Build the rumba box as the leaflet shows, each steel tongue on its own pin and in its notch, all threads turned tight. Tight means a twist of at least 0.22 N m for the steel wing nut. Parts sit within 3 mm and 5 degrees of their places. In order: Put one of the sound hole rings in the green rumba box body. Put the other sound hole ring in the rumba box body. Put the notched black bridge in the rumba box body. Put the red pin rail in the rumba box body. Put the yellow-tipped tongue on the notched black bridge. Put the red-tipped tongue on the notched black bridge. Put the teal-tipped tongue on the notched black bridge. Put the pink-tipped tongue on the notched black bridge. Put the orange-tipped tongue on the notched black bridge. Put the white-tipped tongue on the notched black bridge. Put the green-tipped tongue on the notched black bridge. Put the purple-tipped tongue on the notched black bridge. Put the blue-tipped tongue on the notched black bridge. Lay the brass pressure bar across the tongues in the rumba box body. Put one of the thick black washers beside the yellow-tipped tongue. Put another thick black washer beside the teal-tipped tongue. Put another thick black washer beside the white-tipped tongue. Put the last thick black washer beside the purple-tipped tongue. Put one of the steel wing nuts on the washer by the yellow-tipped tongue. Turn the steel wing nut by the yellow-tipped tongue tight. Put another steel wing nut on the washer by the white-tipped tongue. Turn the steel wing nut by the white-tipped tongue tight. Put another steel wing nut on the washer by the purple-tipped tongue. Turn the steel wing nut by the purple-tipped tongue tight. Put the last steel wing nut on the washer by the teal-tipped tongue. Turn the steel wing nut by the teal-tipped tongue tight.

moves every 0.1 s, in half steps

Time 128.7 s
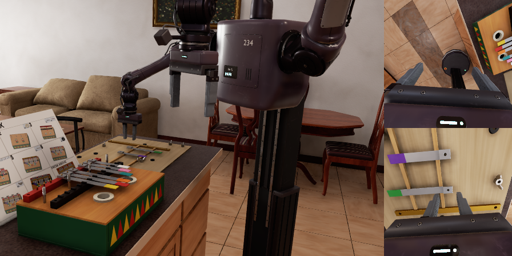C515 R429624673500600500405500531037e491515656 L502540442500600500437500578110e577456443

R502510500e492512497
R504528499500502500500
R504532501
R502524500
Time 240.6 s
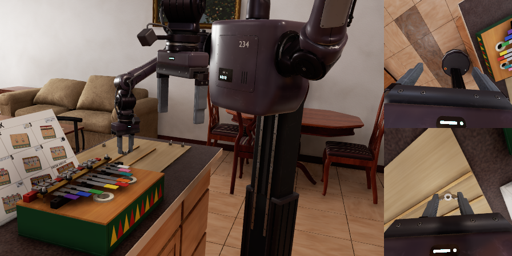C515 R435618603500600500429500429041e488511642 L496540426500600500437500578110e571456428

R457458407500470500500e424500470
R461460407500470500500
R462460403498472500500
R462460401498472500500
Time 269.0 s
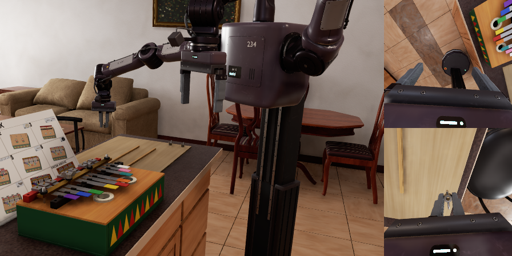C515 R396612682500600500400500501017e459519641 L507540457500600500437500578110e583456459

hold
hold
R506492471
R507490438
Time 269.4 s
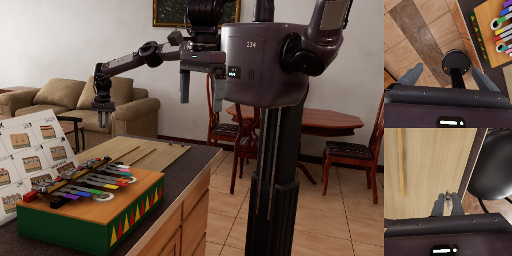C515 R395612678499600500400499501017e460517642 L507540457500600500437500578110e583456459

R507486414
R507484400
R508482394
R508484394
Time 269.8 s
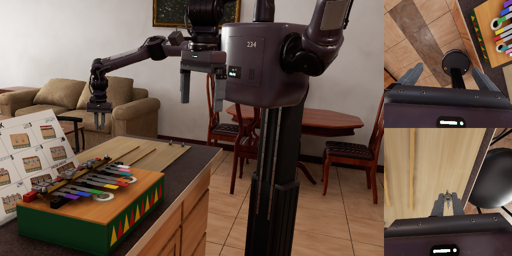C515 R396609656499600500400499501017e465511650 L507540457500600500437500578110e583456459

R509484396
R511484397
R513486397
R517486397
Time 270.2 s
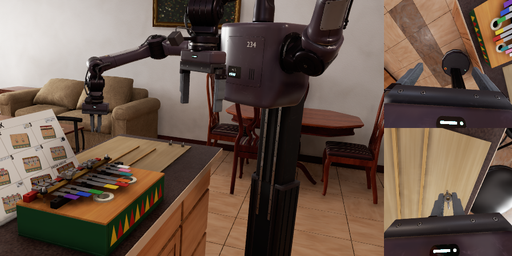C515 R397606636499600500400499501017e466510651 L507540457500600500437500578110e583456459

R519484398
R521484398
R525484399e478494472 Le494502501
R529484399500500498500
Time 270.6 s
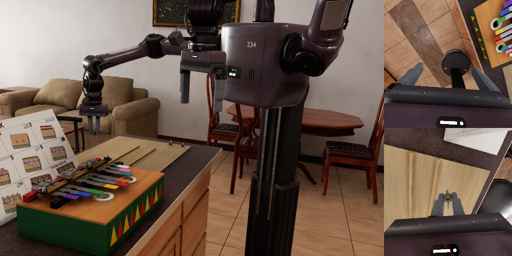C515 R401604614500600500400500501017e463509647 L507540457500600500437500578110e583456460

R533484402
R537488402
R539486403
R543486405
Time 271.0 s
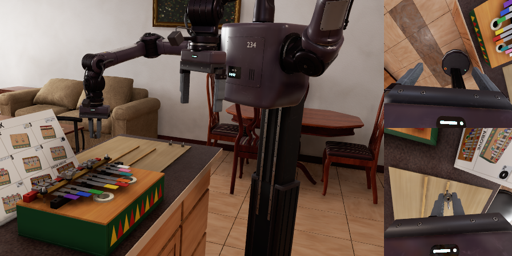C515 R409600589500600500400500501017e458509641 L507540457500600500437500578110e583456460

R543486405
R544486406e473494449
R548486406e472490447
R552486409e476480442
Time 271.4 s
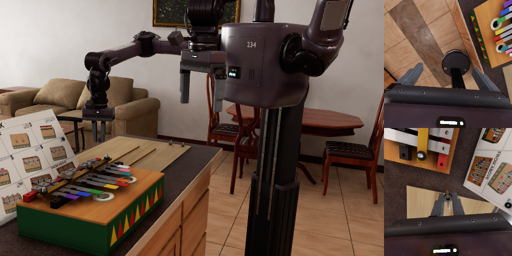C515 R419598568500600500400500501017e453507632 L507540457500600500437500578110e583456460

R554486411e477474438
R552486413e480476434
R545490426e483480435
R535490445e488484446
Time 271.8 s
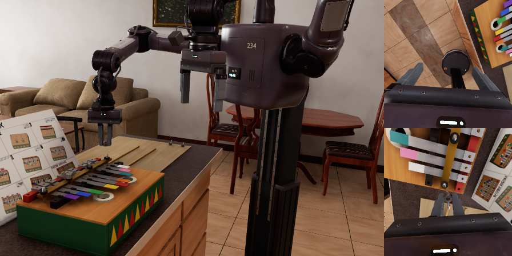C515 R429596551500600501400500501017e449502619 L507540457500600500437500578110e583456460

R521494471e494488471
hold
R502498502
hold
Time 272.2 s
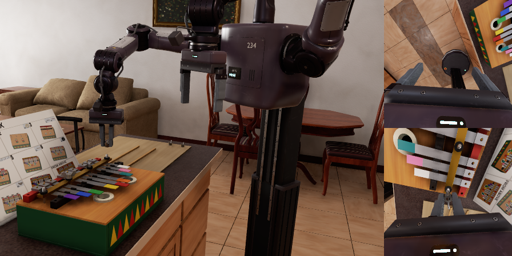C515 R430595548500600500400500501017e448501615 L507540457500600500437500578110e583456460

R502502502
R502512500
R502524500
R500528500
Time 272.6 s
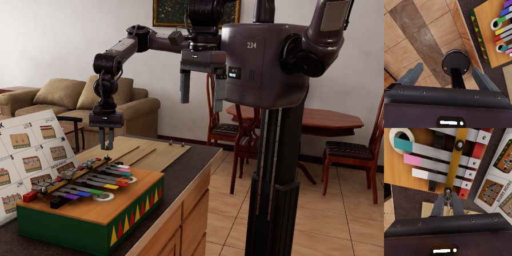C515 R430598548500600500400500501017e448502615 L507540457500600500437500578110e583456460

R502526502
R504518503
R502512500
R502510500
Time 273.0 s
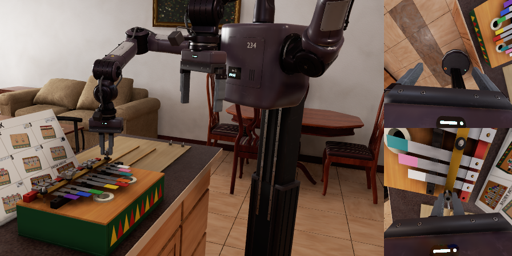C515 R430604549500600500400500501017e448504614 L507540457500600500437500578110e583456460

R502510500
R502506500
hold
hold
R502502500500546500500
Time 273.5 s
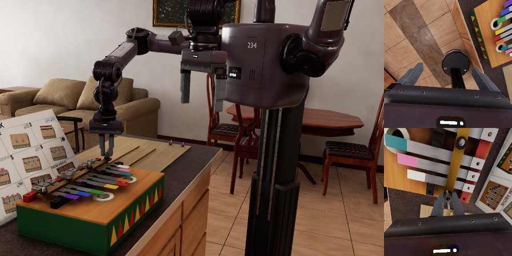C515 R430604549500600500400500501017e448505614 L508540457500600500437500578110e583456460

R502502500500590500500
R502502500500606500500e500512498
R502502500500608500500
R502502500500608500500
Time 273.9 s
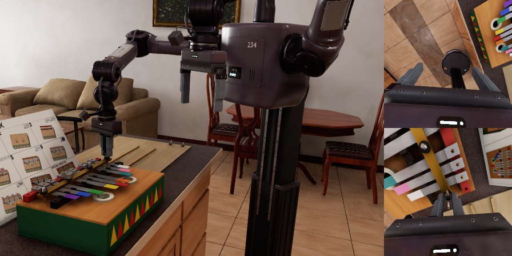C515 R430604549500600500426500568017e448507615 L507540457500600500437500578110e583456460

R502502500500602500525
R502502500500564500500
hold
R502502500500504500500
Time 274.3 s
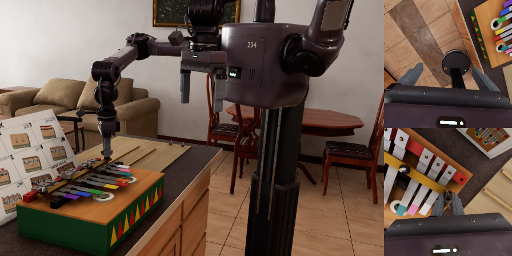C515 R430604549500600500466500594022e448510615 L507540457500600500437500578110e583456460

hold
hold
R506494501
R520484499
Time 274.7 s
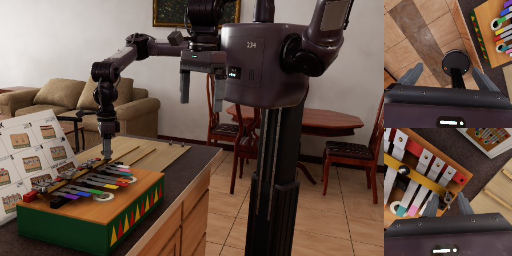C515 R430605548501600500466500594042e448510616 L507540457500600500437500578110e583456460

R533474495e498488498
R525478496e497490493
Re499494494
R504500501
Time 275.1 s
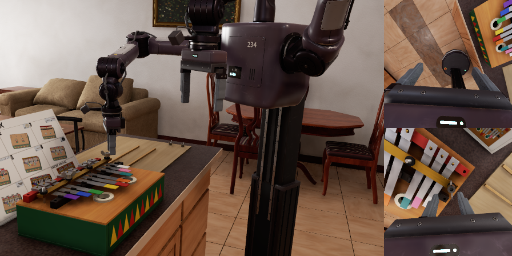C515 R434601548500600500466500594042e448508616 L507540457500600500437500578110e583456460

hold
hold
hold
R502498502
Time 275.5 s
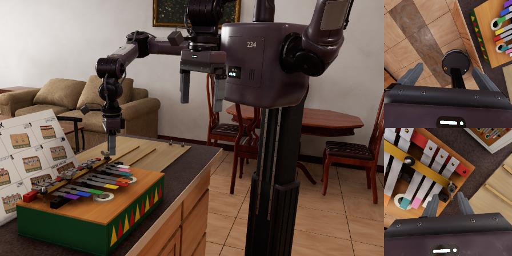C515 R434601548501600500466500594042e448508616 L507540457500600500437500578110e583456460

hold
hold
hold
R519498493500488502500
R535498485500474502500
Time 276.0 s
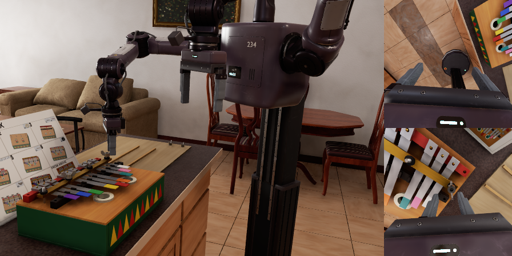C515 R436601547500600500463500593042e448508616 L507540457500600500437500578110e583456460

R532498474500468500500
R517498464500468500500
R488498462500468500500
R463498466500468500500
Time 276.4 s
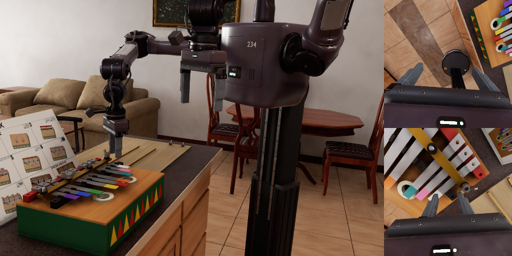C515 R438601541500600500442500581042e447508609 L507540457500600500437500578110e583456460

R456498485500468500500
R463498505500466502500
R474500526500466502500
R486498542498468500500
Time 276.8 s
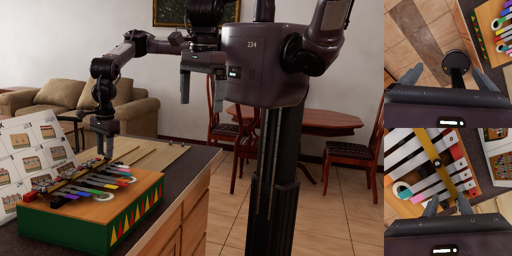C515 R430601540500600500423500564041e447507608 L507540457500600500437500578110e583456459

R512498556500470500500e506492543
R537500562500468500500e508488552
R548500546500468500500e509494538
R547500523500468500500
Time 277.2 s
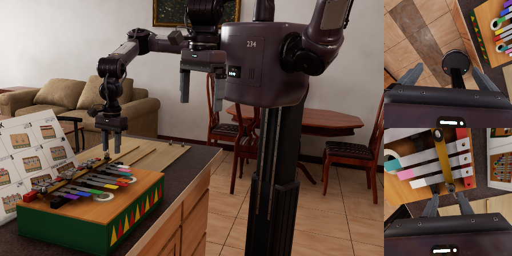C515 R434601551500600500411500546042e449505619 L507540457500600500437500578110e583456459

R542500500502468500500
R537498483502468500500
R518498460500468500500
R496498447500468500500
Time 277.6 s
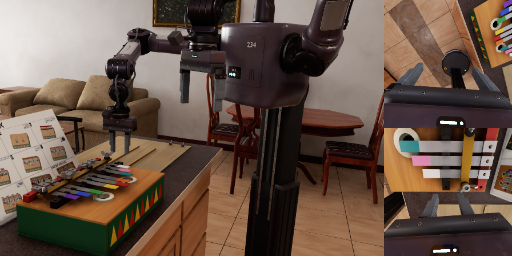C515 R441602549500600500402500520042e448505617 L507540457500600500437500578110e583456460

R478498456500468500500
R469498475498468500500
R466498499498468500500
R463498519500468502500
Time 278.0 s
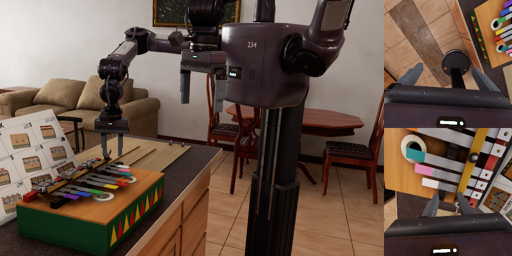C515 R435602543500600500400500495041e447504610 L507540457500600500437500578110e583456460

R473498546500468502500
R490500569500468500500
R506500566500470500500e511492550
R519500549500470500500
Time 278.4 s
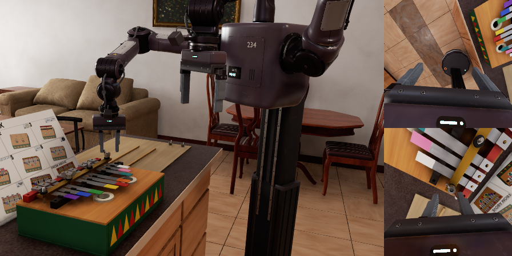C515 R432602554500600499404500471042e449503620 L507540457500600500437500578110e583456460

R532498529500468500500
R541500512502468500500
R539498482502468500500
R531498454500468500500
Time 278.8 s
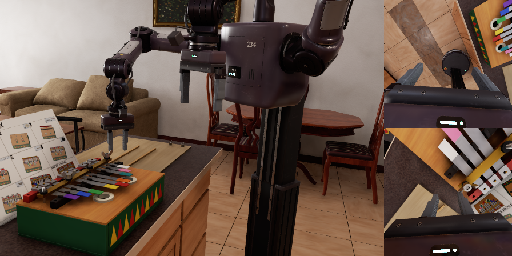C515 R438602557500600500414500449042e450503623 L507540458500600500437500578110e583456460

R514498449500468500500
R496498459500468500500
R476498472498468500500e495490467
R462498486498468500500
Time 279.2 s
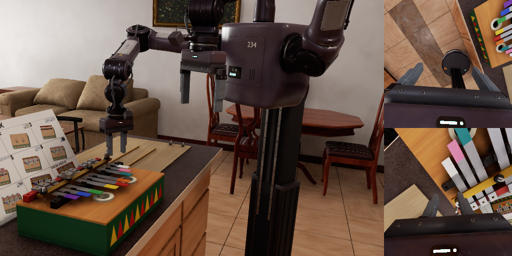C515 R438602548500600500429500429041e448501614 L507540457500600500437500578110e583456460

R451496515500468500500
R449498541500468500500
R462500551498468502500
R482500550498468502500
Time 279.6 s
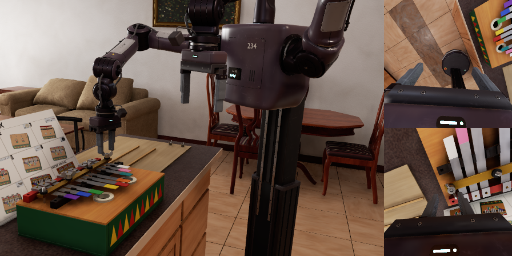C515 R428602553500600499449500414042e449501618 L507540457500600500437500578110e583457460

R506500543500468500500
R523498534502468500500
R541498510502468502500
R552500488500468500500e496494485
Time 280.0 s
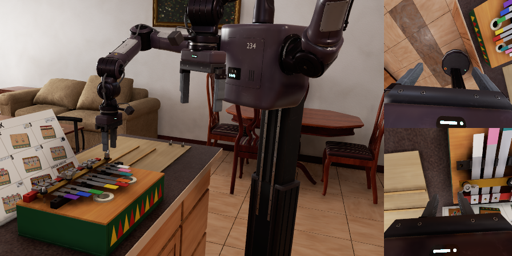C515 R430602560500600500468500405042e451500624 L507540457500600500437500578110e583457460

R543498470500468500500e492490473
R525498465500468500500e490490458
R502498462500468500500e489496452
R482498461500468500500e489496450
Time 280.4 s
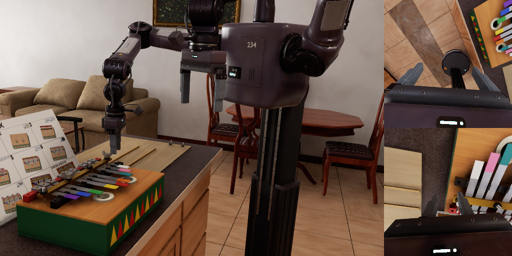C515 R436602554500600500496500400041e449498618 L507540457500600500437500578110e583456460

R457498473500468500500
R439498491498470500500
R454498499498482500500
hold
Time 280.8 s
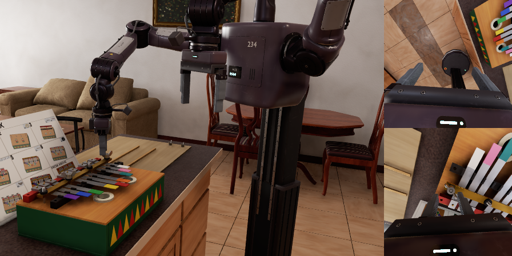C515 R426602550501600500516500401042e448498612 L507540457500600500437500578110e583456459

R499498504500500502500
hold
hold
R521508495
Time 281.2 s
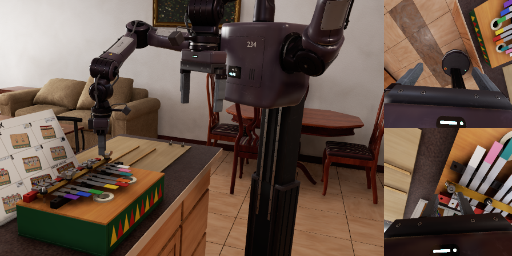C515 R426602550500600500516500401042e448498613 L507540457500600500437500578110e583456459

R534518489500500500460
R526514492500500500460
R510504498500500500460
hold
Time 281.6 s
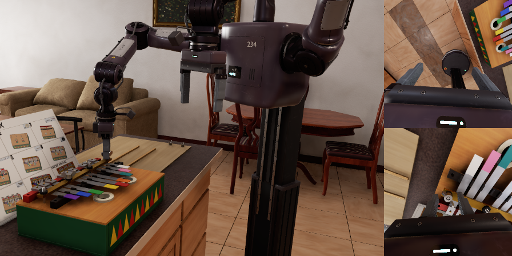C515 R430605549500600500516500401036e448499611 L507540457500600500437500578110e583456459

R502498500500500500464
hold
hold
hold
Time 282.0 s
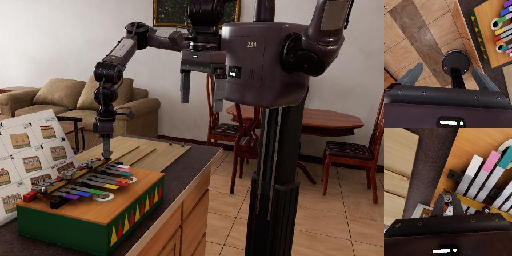C515 R430605549501600500516500401016e448499611 L507540457500600500437500578110e583456459

R502498500500508500500
R502498500500546500500
R502498500500586500500
R502498500500604502500
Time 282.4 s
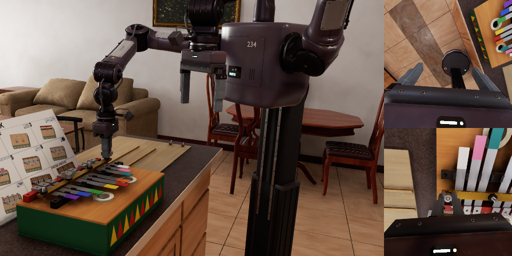C515 R430605549501600500483500402016e448501612 L507540457500600500437500578110e583456459

R502498500500606502500
R502498500500606500500
R502498500500608500500e498514498 Le491502503
R502498500500608500500
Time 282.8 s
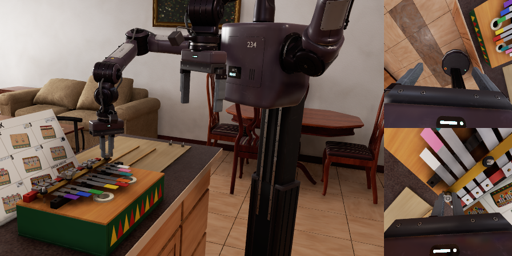C515 R430605549500600500411500454016e448505614 L507540457500600500437500578110e583456460

R502498500500608500500
R502498500500608500500
R502496500500606500500e499510496
R502496500500606500500
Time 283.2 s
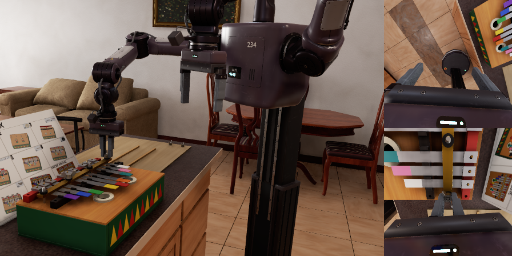C515 R430605549500600500405500532016e448508615 L507540457500600500437500578110e583456460

R502496500500608500500
R502496500500608500500e500510498
R502496500500610500500
R502496500500610500500
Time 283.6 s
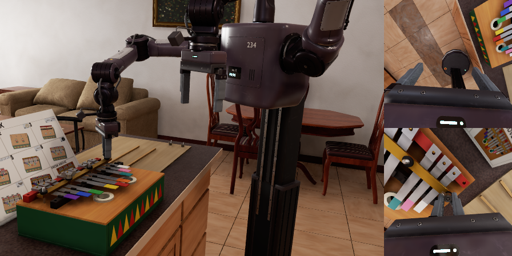C515 R430605549500600500458500591017e448511616 L507540457500600500437500578110e583456460

R502496500500602500500
R502496500500566500500
R502496500500528500500
hold
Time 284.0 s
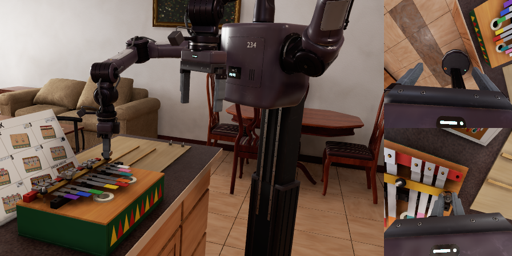C515 R430605549500600500493500600017e448513616 L507540457500600500437500578110e583456460

hold
hold
hold
R502496500500506502531
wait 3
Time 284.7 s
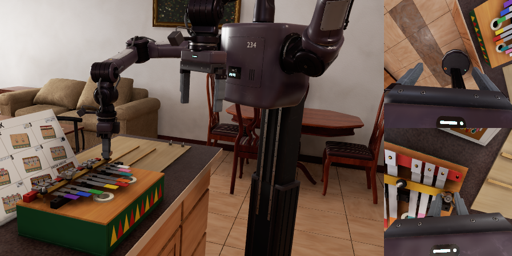C515 R430605548500600500495500600034e448513616 L507540457500600500437500578110e583456460

R504500503
hold
hold
hold
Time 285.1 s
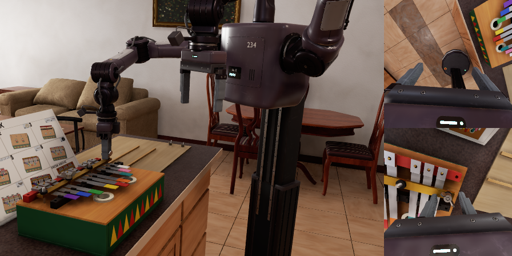C515 R430605549500600500496500600048e448513616 L507540457500600500437500578110e583456460

R504474503e497484493
R505452507500498500500
R512450526500492500500
R519462549500488500500e510474542 Le492502501
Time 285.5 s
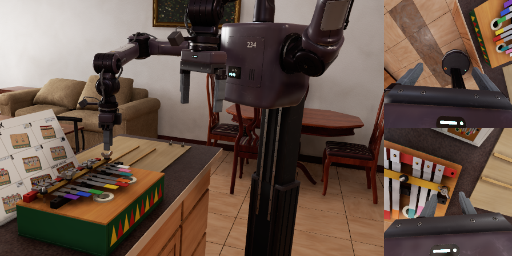C515 R431597552500600500492500600048e449509620 L507540457500600500437500578110e583456460

R521478560500486500500e515478551
R521490564500486500484
R525502579500482498500
R530510594500476498500
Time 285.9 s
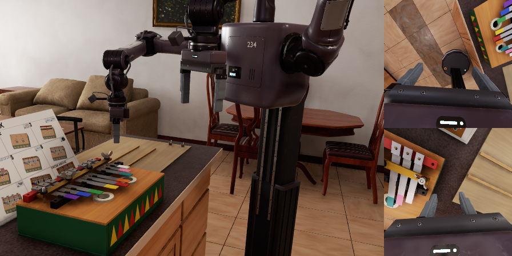C515 R436596568500600500479500598047e454507634 L507540457500600500437500578110e583456460

R533516602500474500500
R535520602502476500500
R535522602502476500500
R536522600500476500500
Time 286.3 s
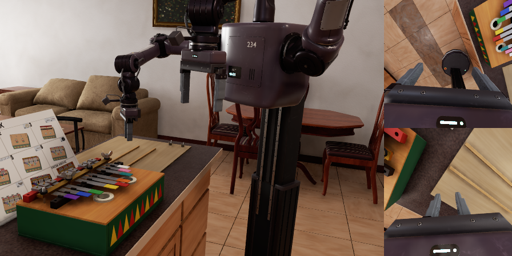C515 R443600591500600500461500592032e468509653 L507540457500600500437500578110e583456460

R534522600500476500500
R534522600500474500500e586506559
R534522598500474500500
R534522598500476500500
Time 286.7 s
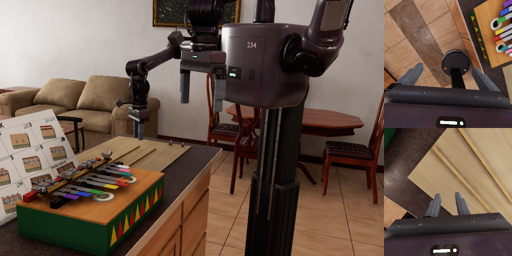C515 R449605610500600500446500584032e488509668 L507540457500600500437500578110e583456460

R535522602502476500500
R534520600500474500500e584490531
R534520600500474500500e582490522
R534522600500476502500e573486515
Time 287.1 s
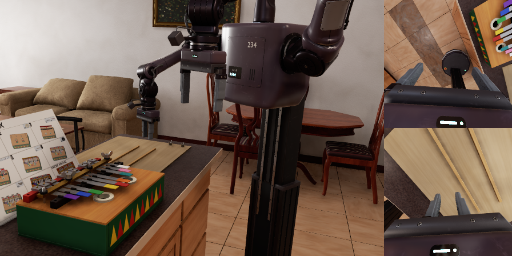C515 R457611636500600500430500571032e507507675 L507540457500600500437500578110e582456460

R534522600500474500500e565476510
R534522600502474500500e550478503
R534522600502474500500e546478503
R534520600500476502500e540482500
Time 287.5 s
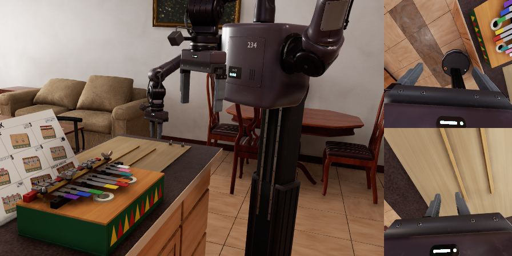C515 R464616658500600500417500556032e520502676 L507540457500600500437500578110e582456460

R534522600500476502500e527484498
R534522600500474500500e518490499
R532520600500476500500
R533522602502478500500
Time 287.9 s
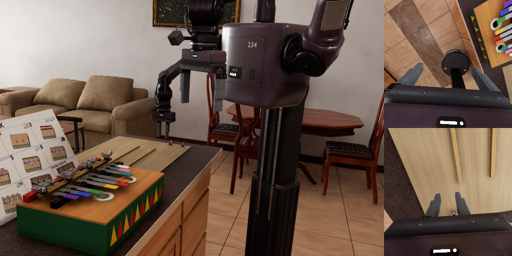C515 R470620678500600499409500542032e524499676 L507540457500600500437500578110e582456460

R534522600502480500500
R532522596500486500500
R530518583500492500500
R523512562
